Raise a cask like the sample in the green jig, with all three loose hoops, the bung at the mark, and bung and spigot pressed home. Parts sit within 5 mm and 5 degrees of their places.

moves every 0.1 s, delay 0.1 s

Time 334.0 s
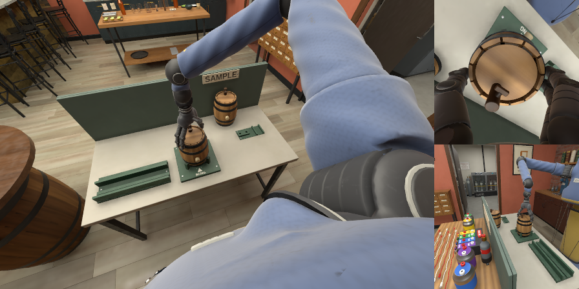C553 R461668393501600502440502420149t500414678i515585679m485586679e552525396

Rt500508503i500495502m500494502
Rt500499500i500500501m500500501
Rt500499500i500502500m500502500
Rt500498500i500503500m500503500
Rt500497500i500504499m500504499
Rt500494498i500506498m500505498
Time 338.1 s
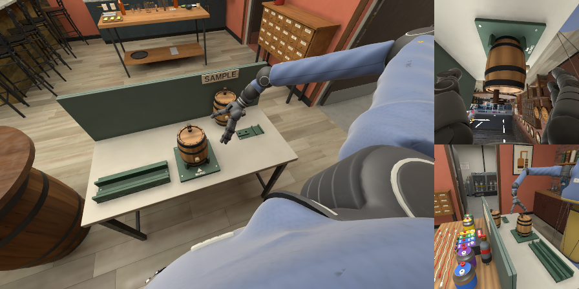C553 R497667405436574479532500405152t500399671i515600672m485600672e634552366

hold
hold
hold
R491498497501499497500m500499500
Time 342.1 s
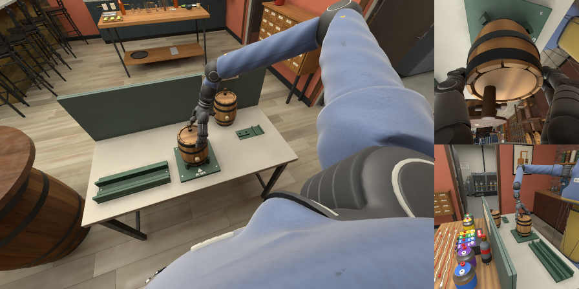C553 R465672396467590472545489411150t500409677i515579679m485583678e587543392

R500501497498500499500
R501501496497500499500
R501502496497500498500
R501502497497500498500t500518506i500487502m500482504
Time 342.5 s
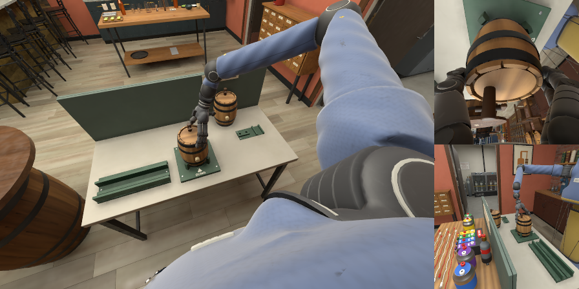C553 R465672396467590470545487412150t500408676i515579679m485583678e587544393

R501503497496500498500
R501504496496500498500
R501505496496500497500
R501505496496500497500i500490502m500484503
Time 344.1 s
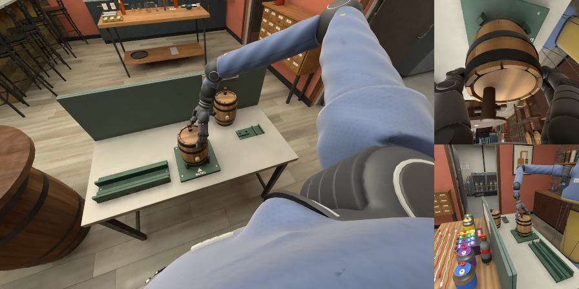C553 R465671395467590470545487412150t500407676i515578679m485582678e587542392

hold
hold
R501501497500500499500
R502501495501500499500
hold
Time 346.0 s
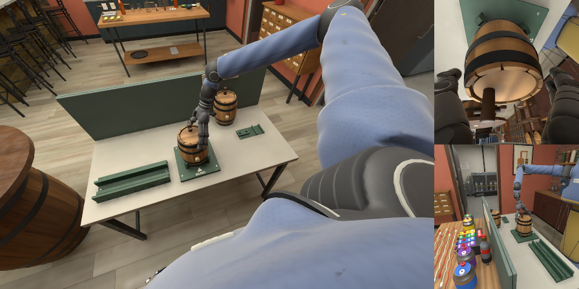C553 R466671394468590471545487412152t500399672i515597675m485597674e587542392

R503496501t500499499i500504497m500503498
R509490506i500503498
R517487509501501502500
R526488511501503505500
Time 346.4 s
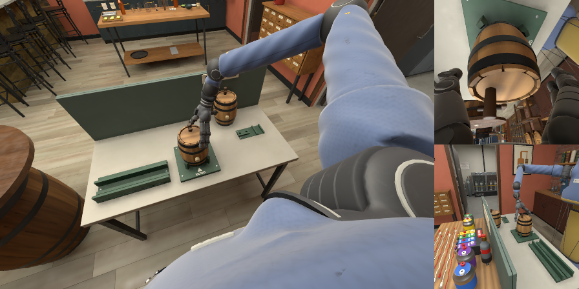C553 R470669397467590471545488411152t500399671i515600673m485600672e592541390

R534491510500505509500
R539494509500506512500e562513472
R541497508500507513500
R539498508500507514500
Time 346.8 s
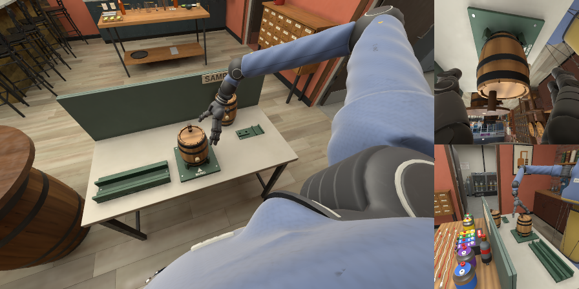C553 R484668402451584475539495408152t500398671i515600673m485600672e616547379

R536500507500506513500
R529498506500505511500
R519498503500504507500
R508499501
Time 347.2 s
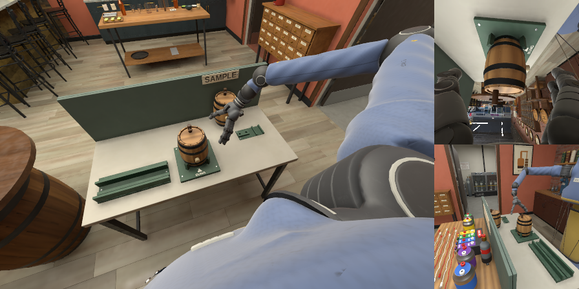C553 R497668405437575479532500405152t500398671i515600673m485600672e633553367

hold
hold
hold
hold
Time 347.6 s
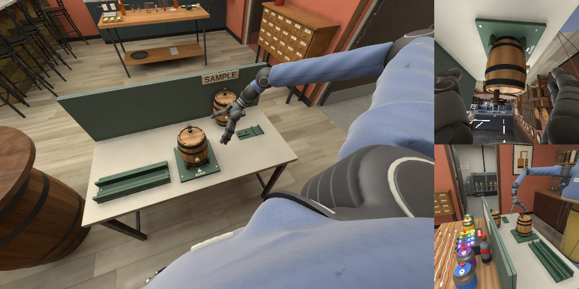C553 R497668405437575479531500405152t500398671i515600673m485600672e635554366

hold
R500498498
hold
hold
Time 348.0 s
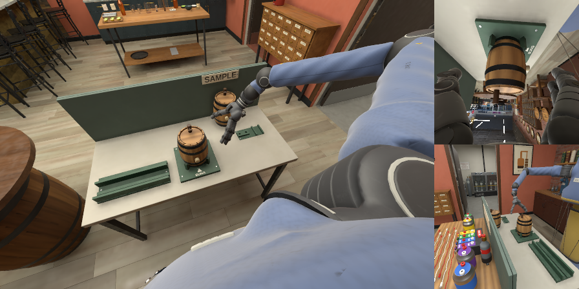C553 R497668405437575479531500405152t500398671i515600673m485600672e634554366

hold
hold
hold
hold
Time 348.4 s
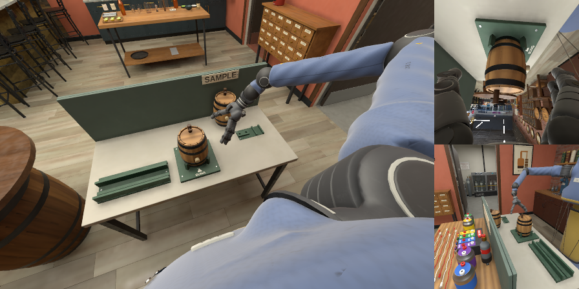C553 R497668405437575479531500405152t500398671i515600673m485600672e634554366

hold
hold
hold
hold
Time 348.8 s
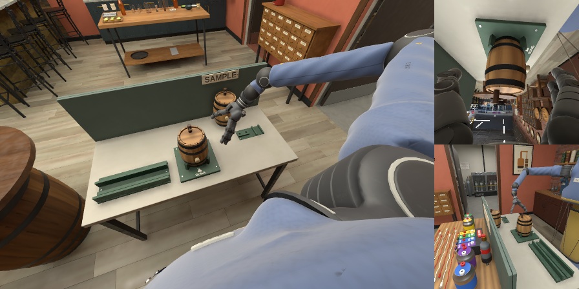C553 R497668405437575479531500405152t500398671i515600673m485600672e634554366

done
